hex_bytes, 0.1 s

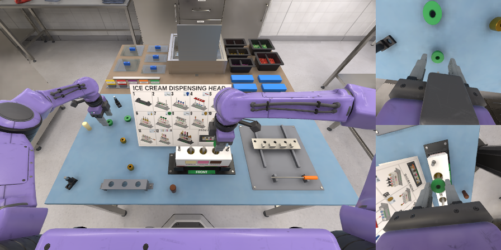R 112 509 277, 0 100 0, -1 0 -100, 34. L -419 648 495, 0 100 0, 0 0 -100, 56. Base. Head 0 55. Camera 693, 0 82 58, 100 0 0

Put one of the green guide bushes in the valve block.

7FE7FB8347E380081BBEF800800800800800800682800800800800800
